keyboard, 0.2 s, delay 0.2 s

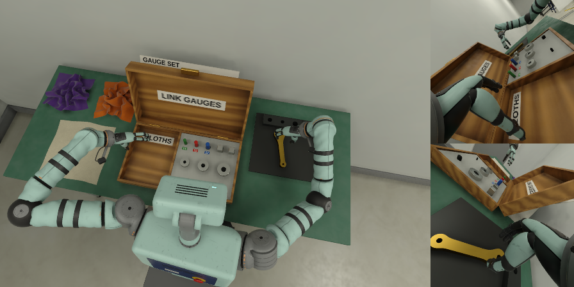R 301 1015 413, 0 100 0, -92 0 39, 48, tips 13 9 104, 18 70 105, 4 70 105. L -326 979 379, 24 97 9, -90 26 -36, 81, tips 13 10 103, 18 -89 104, 3 -90 105. Base. Camera 1107, 0 93 36, 100 0 0

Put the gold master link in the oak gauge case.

R> f3 q7
